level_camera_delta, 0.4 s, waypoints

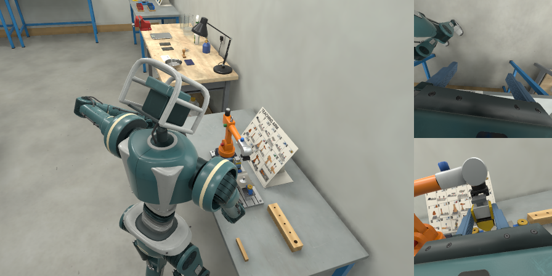R 201 999 1062, 95 0 31, 31 1 -95, 39. L -249 1027 1157, 0 100 0, -17 0 99, 110. Base. Camera 1956, 3 62 78, 100 -5 0

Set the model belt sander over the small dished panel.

R510500503500500500490 L500500500 B500500500
